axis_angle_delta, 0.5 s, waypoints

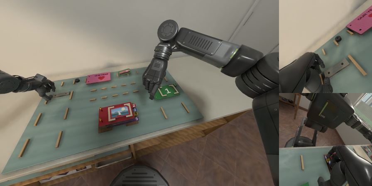R 461 -68 116, -6 0 -100, -88 46 5, 41, tips 15 9 117, 15 85 118, 6 43 74, -10 40 66, -22 39 59. L 525 484 23, 0 0 -100, -96 -27 0, 17, tips 17 -24 106, 17 -69 107, 6 -44 73, -10 -41 65, -21 -39 59. Base. Head 0 36. Camera 190 2 420, 66 0 -75, 0 -100 0

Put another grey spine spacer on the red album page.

right position: 0.0 0.0 0.0; gripper: 4.1; thumb: 0.0 0.0 0.0; index: 0.0 0.0 0.0; middle: 0.0 0.0 0.0; ring: 0.0 0.0 0.0; little: 0.0 0.0 -0.1
left position: 0.0 -0.1 -1.8; rotation: 0.63 -0.17 0.76 0.2; gripper: 1.6; thumb: 0.0 -0.1 0.0; index: 0.0 -0.1 0.0; middle: 0.0 0.0 0.0; ring: 0.0 0.0 0.1; little: 0.0 0.0 0.1
base: 0.0 0.0 0.0
